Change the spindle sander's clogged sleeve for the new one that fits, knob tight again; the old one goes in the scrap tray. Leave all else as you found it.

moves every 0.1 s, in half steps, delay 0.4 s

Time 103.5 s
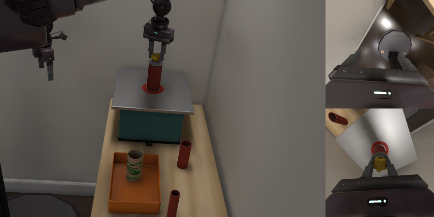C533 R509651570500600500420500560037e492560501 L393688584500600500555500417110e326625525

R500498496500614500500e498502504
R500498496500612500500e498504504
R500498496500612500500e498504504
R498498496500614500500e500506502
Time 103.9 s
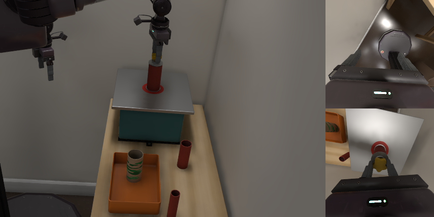C533 R509651570500600500482500598037e492559501 L394688584500600500555500417110e326625525

R498498496500614500500e498502504
R498498496500612500500e496498506
R498498496500612500500e498502504
R498498496500614500500e498502504
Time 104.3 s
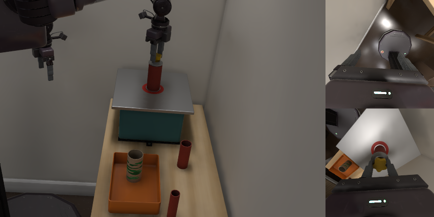C533 R509652570500600500571500570037e493560501 L393688584500600500555500417110e326625525

R498498496500614500500e498502504
R498498496500612500500e498508506
R498498496500612500500e498502504
R498498496500608500510
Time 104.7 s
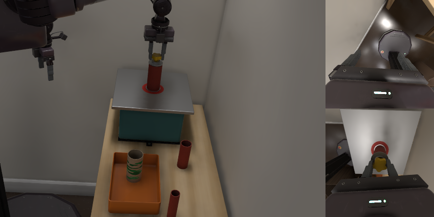C533 R509652570500600500600500503037e493560501 L394688584500600500555500416110e326625525

R498498496500576500500
R498498496500542500500
R498498496500518500500
hold
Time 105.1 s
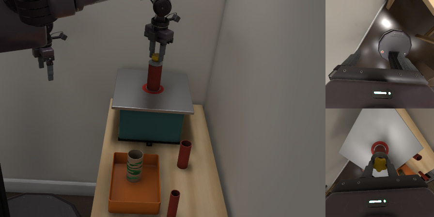C533 R509652570500600500568500427037e493560500 L394688584500600500555500416110e326625525

hold
hold
hold
hold
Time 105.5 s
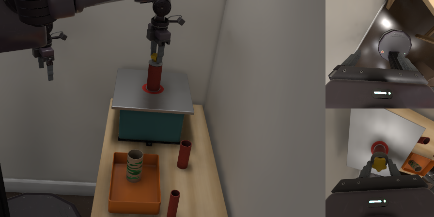C533 R509651570500600500544500410047e493562500 L393688584500600500555500416110e326625525

R498498498500452500500e494486506
R498498498500404500500
R498498498500388500500
R498498498500386500500e488474510
R500498498500386500500
R500498496500388500500
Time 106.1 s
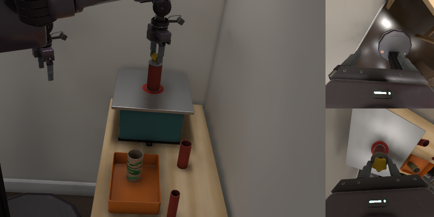C533 R509652570500600500557500418047e493561500 L394688584500600500555500416110e326625525

R498498496500388500500
R500498498500386500500
R500498498500386500500e494494506
R498498498502388500500e502504500
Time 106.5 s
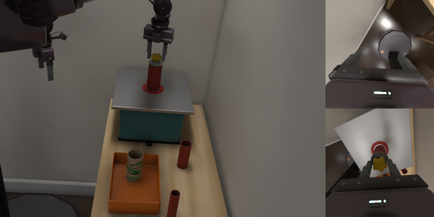C533 R509652570499600500599500489047e491555502 L393688584500600500555500417110e326625525

R500500496502388500500e502506500
R500500496500386500500e500506502
R498498498500386500500e500506502
R498498498500386500500
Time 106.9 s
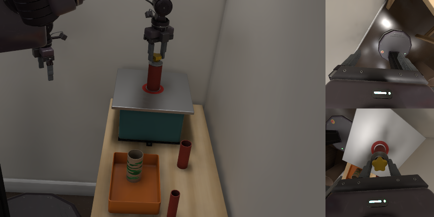C533 R509652570500600499573501569047e489551503 L393688584500600500555500416110e326625525

R498498498500386500500e496498504
R498498498502388500500e502506500
R500500496502388500500e502504500
R500498496500386500500e498500502
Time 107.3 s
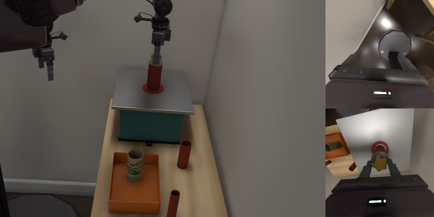C533 R509652570500600499496500600047e489552503 L394688584500600500555500416110e326625525

R498498498500386500500e498500502
R498498498500386500500e500502500
R498498498500386500500e500504502
R498500498500388500500e500504502
